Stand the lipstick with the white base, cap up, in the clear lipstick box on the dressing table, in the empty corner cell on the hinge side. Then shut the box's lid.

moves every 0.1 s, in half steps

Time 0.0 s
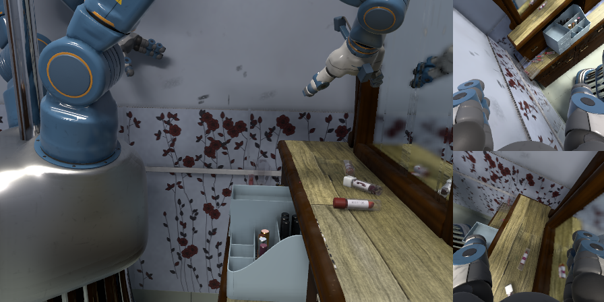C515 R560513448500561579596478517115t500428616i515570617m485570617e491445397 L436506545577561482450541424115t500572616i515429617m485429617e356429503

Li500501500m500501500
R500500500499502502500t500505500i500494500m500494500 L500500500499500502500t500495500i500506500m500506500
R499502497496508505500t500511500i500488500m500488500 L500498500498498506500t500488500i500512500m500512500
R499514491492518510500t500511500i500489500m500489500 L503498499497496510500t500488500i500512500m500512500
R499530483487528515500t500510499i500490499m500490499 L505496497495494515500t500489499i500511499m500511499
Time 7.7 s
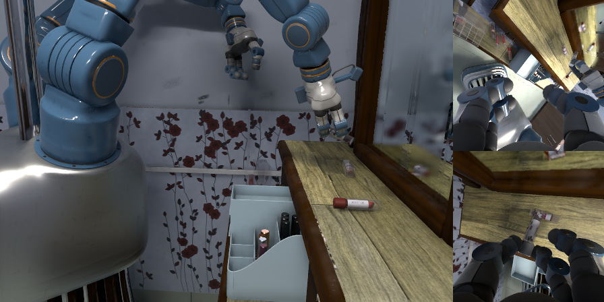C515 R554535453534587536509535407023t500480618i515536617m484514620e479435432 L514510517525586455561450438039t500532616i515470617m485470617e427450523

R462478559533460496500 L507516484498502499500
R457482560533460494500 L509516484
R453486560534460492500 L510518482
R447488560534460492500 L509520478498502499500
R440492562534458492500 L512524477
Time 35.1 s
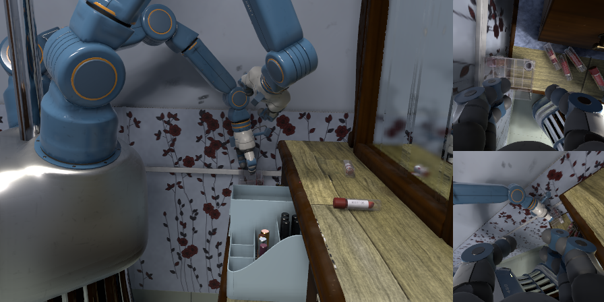C515 R519525470483540590574566485033t500472616i515527617m484527617e486438415 L519585539522598504514500401047t500535616i515467617m484464619e451482520

hold
L501500498
hold
hold
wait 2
L475472494501502490500t500506500i500494500m500494500
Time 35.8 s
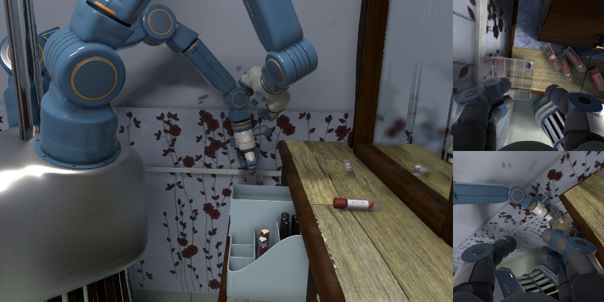C515 R519525470483540590574566485033t500472616i515527617m484527617e486438415 L519585539522597504514500401046t500535616i515467617m485466617e451482520

L449444490502502480500t500511500i500489500m500489500
L433430486502504473500t500511500i500489500m500489500
L430432483503504472500
L428436481502504467500
L433444478502506467500
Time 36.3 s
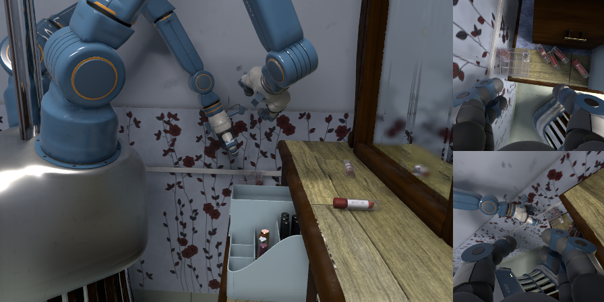C515 R519525470483540590574566485033t500472616i515527617m484527617e486438415 L502568535546588505511500401067t500546616i515456617m485456617e433456523

L458466486501504479500
Li500499500
L500502500500500500500
L500502500
hold
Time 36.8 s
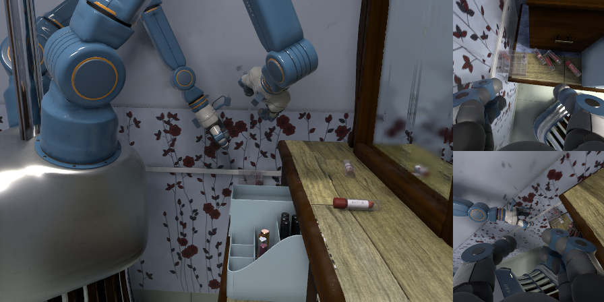C515 R519525470483540590574566485033t500472616i515527617m484527617e486438415 L497564533555584505509500400069t500546616i515455617m485455617e427452525

hold
hold
hold
L499500502
hold
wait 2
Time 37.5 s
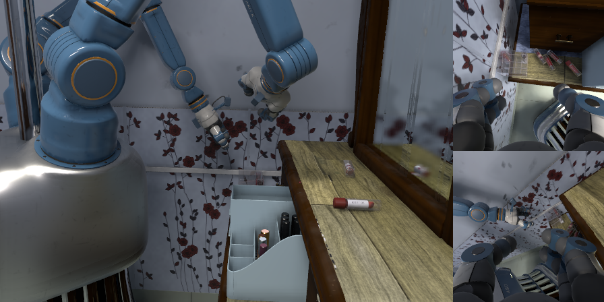C515 R519525470483540590574566485033t500472616i515527617m484527617e486438415 L497564533554584505509500400069t500546616i515455617m485455617e427452525

L500498500
hold
hold
hold
hold
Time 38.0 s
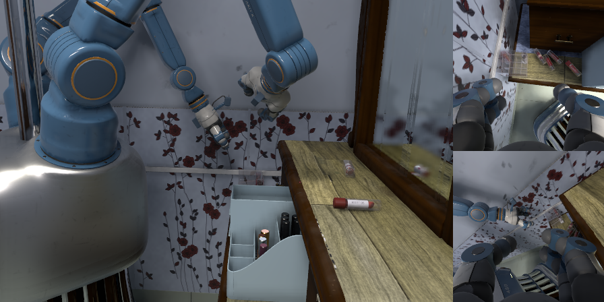C515 R519525470483540590574566485033t500472616i515527617m484527617e486438415 L497564533554584505509500400069t500546616i515455617m485455617e427452525

done
